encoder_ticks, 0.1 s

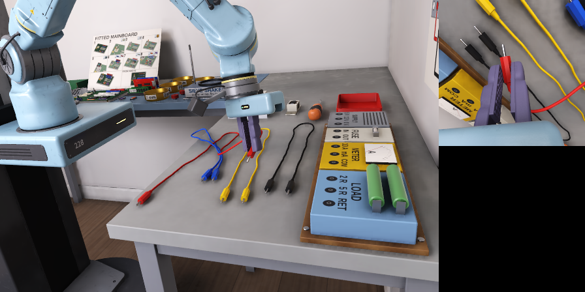R joints 18 50 16 92 -49 41 -53, 643 -115 70, 13 -18 -98, -89 42 -19, 11. Torso joints 540. Base. Camera 814 -680 296, -35 87 -35, 94 33 -12
2255,2620,2227,3098,1488,2517,1450,11,540,0,0,2048

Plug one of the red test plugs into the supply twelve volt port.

2271,2612,2275,3116,1548,2453,1510,0,540,0,0,2048
